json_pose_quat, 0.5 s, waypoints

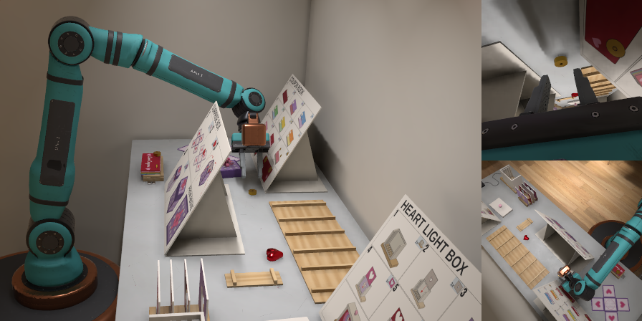R 625 -234 55, -18 -62 -77, 96 -28 0, 37. Base. Camera -43 -1736 727, 36 86 -36, 93 -37 3
{"arm": {"position": [0.625, -0.234, 0.055], "rotation": [0.206, 0.751, 0.565, -0.273], "gripper": 0.037}, "base": [0.000, 0.000, 0.000]}

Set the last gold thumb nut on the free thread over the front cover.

{"arm": {"position": [0.617, -0.260, 0.018], "rotation": [0.207, 0.750, 0.565, -0.273]}}
